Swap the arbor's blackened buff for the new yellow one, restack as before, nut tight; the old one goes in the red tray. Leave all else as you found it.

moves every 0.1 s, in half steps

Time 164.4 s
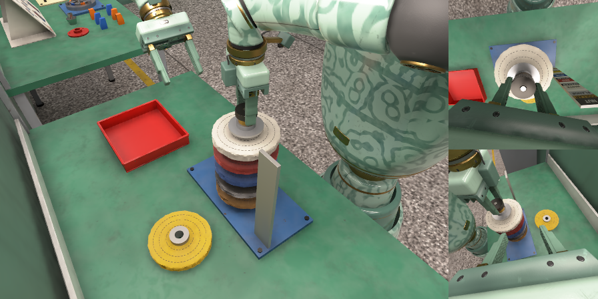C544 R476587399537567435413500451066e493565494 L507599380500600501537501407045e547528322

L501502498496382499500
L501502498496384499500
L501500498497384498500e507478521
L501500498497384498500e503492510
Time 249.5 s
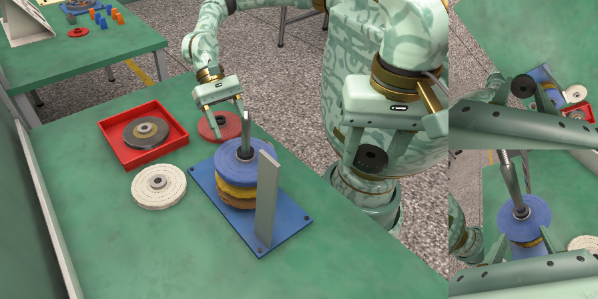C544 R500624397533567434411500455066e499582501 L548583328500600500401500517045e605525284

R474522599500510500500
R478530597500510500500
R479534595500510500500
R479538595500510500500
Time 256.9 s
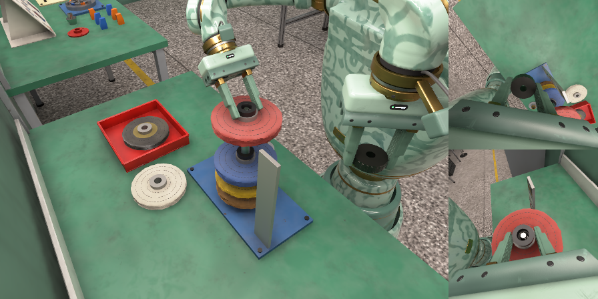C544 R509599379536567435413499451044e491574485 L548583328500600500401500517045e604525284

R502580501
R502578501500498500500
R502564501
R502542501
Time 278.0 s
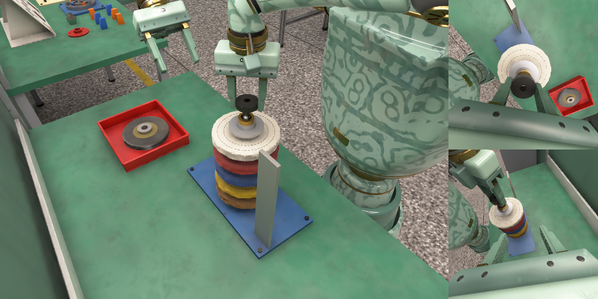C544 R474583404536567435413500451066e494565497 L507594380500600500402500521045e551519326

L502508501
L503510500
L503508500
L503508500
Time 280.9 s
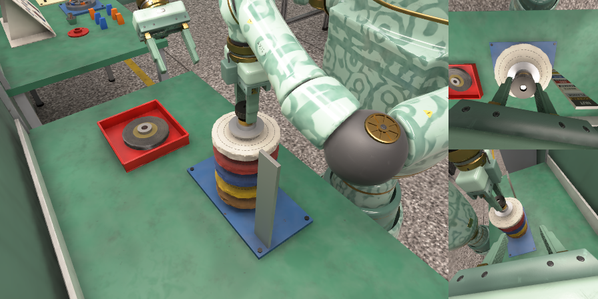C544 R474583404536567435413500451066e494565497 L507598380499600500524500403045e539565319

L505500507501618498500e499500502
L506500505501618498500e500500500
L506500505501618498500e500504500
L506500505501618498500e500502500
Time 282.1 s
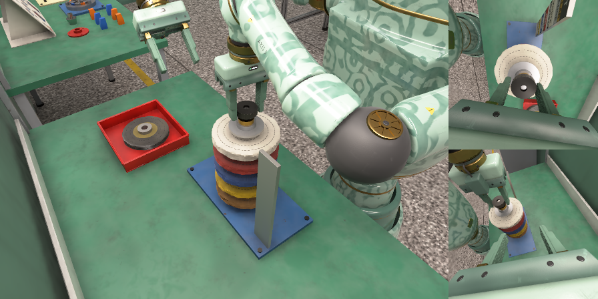C544 R474583404536567435413500451066e494565497 L507599380500600500409500459051e539564319

L503500500498384499500
L501498498498382499500
L500498500500382500500
L501498498500382500500
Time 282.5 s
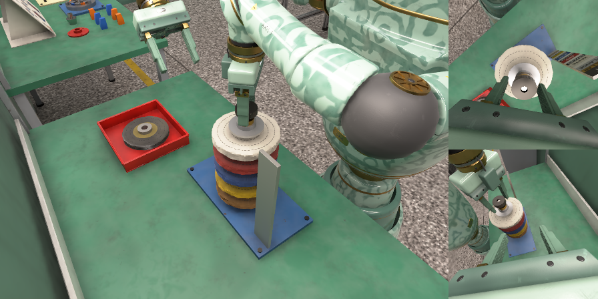C544 R474583404536567435413500451066e494565497 L507599380500600500487500401060e541552317

L501498498500384500500
L502500501500384500500
L502500501500384500500
L503498500498382499500
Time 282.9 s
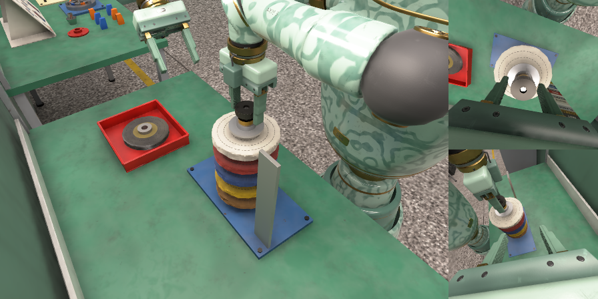C544 R474583404536567435413500451066e494565497 L507599380500600500561500421060e544541318

L501498498498384499500
L500498500500384500500
L502498501500384500500
L503500500498386499500
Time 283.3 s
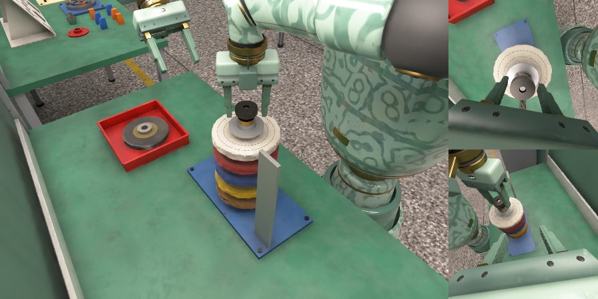C544 R474583404536567435413500451066e494565497 L507599380500600500600500510060e547530321

L503500500498384499500
L500498500500384500500
L500498500497384500500
L501498498498384499500e509476517
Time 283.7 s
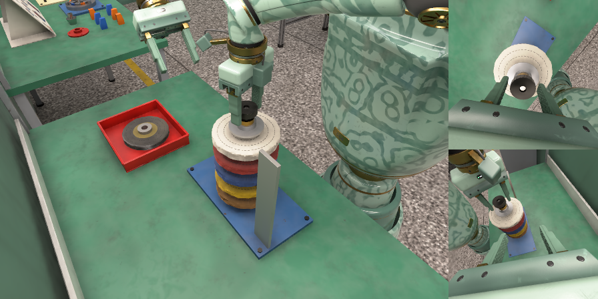C544 R474583404536567435413500451066e494565497 L507599380500600499555501584060e550520328

L503498500500384500500e499500502
L501500498500384500500e500502497
L500500500500382500500e502498501
L502498501498384499500e500500500
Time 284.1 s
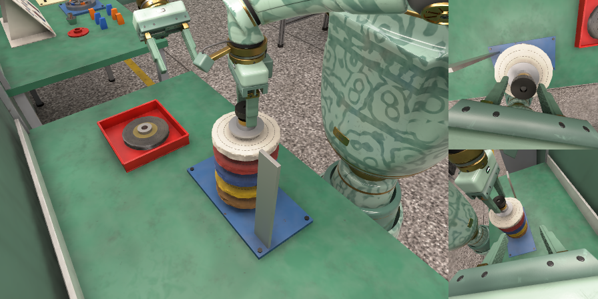C544 R474583404536567435413500451066e494565497 L507599380500600500468500595060e551519328

L502498501498384499500e498502499
L500500500499400502460e498504496
L503500500499482502460
L503498500500572500460
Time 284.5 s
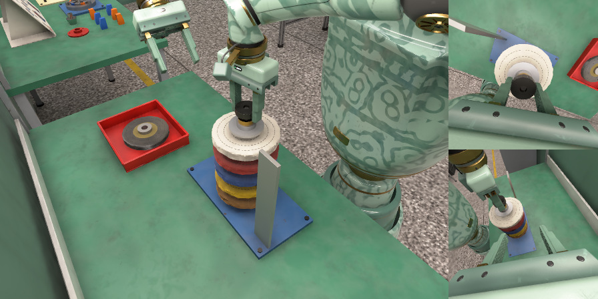C544 R474583404536567435413500451066e494565497 L507599380500600500436500577045e550521327

L503498500501612498490
L502498501503618500490
L502498501502618501490
L502498501502616501500
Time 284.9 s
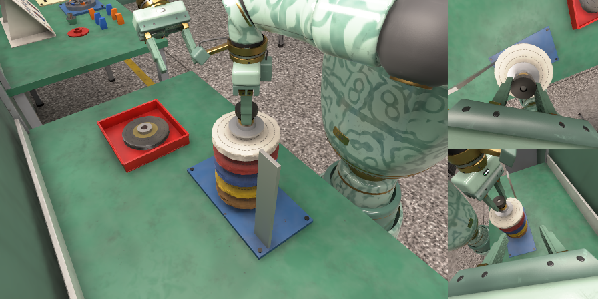C544 R474583404536567435413500451066e494565497 L507599380500600499509501600045e546532320

L502498501503618500500
L502498504503618500500
L502498504503616500500
L502498504503616500500
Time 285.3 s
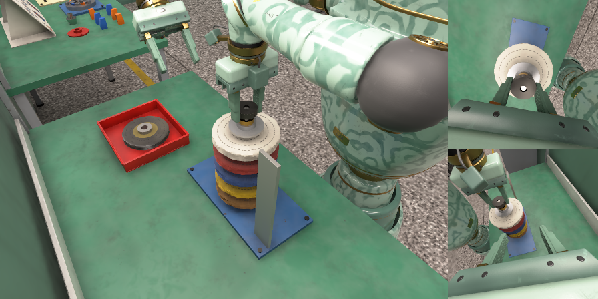C544 R474583404536567435413500451066e494565497 L507599380499600499590501544045e543543317

L502496504503616500500e489560491
L502496504503616500500
L503496505501618498500
L503496505501616498500
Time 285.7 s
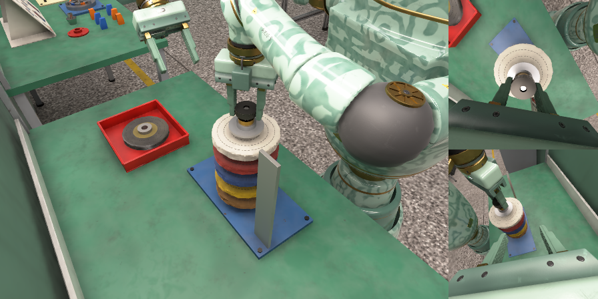C544 R474583404536567435413500451066e494565497 L507599379499600499591500458045e541555317

L503496505501616498500
L505496504501616498500e491552511
L505496504501618498500
L505496504501618498500e497520508
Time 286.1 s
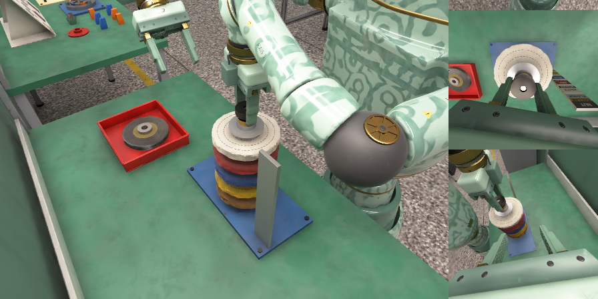C544 R474583404536567435413500451066e494565497 L507599380500600500535500406045e539566318

L505496504501618498500e500498500
L505496504501618498500e500498500
L505496504501618498500e500500500
L504496501501618498500e500498500
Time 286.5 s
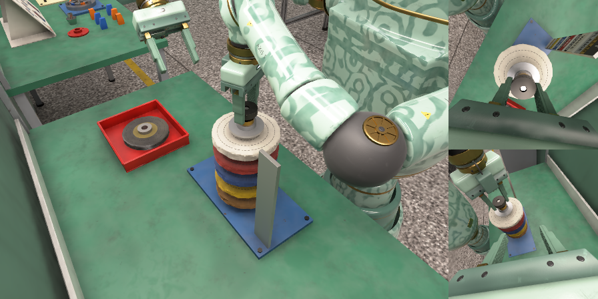C544 R474583404536567435413500451066e494565497 L507599380499600500439499421045e539566319

L504496501501616498500e500498500
L504496501501608498500e500496500
L504496501501568498500
L504496501501524498500
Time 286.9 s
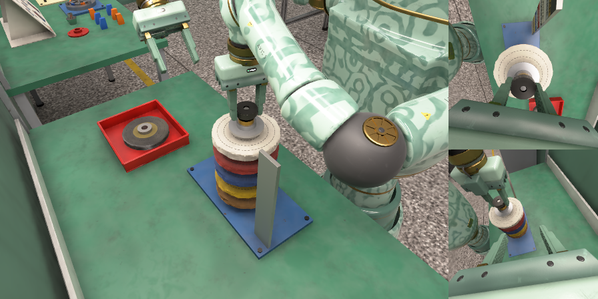C544 R474583404536567435413500451066e494565497 L507599380499600500404499473045e539566319

hold
hold
L503496500501450498516
L503496500501400498500
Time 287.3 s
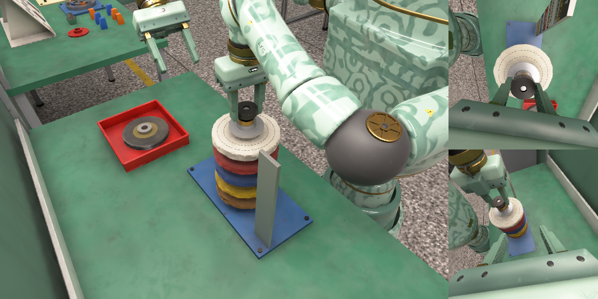C544 R474583404536567435413500451066e494565497 L507599380499600500409499459045e539565318

L503496500500382497500
L504496501500380497500
L504496501500380497500
L503498500498380499500
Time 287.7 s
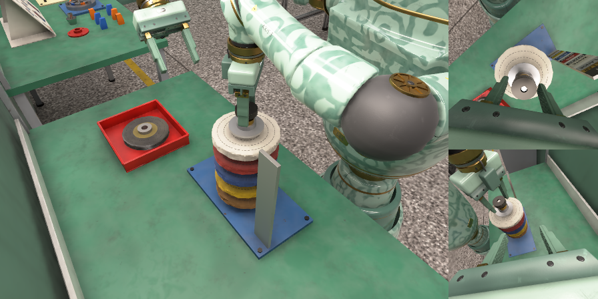C544 R474583404536567435413500451066e494565497 L507599380500600500486500401061e541553317

L501500498500382500500
L501498498500382500500
L501498498500384500500
L502500501498384499500
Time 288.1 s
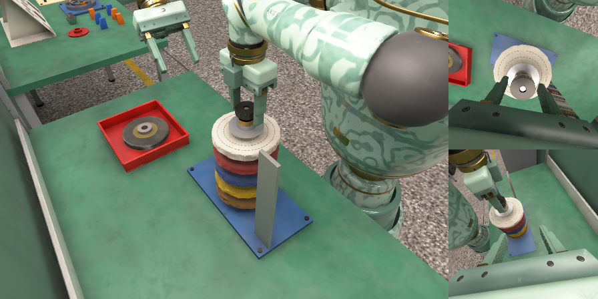C544 R474583404536567435413500451066e494565497 L507599380500600500561500421061e544541317

L502500501498384499500
L501498498500382500500
L501498498500384500500
L503498500498386499500
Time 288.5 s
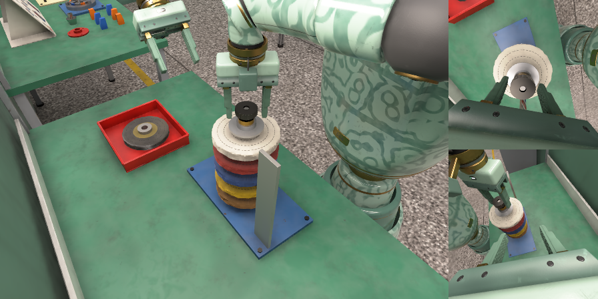C544 R474583404536567435413500451066e494565497 L507599380500600500600500509061e547530321

L502498501498384499500
L500498500500382500500
L501498498499384502500
L501498498498384499500e511474519
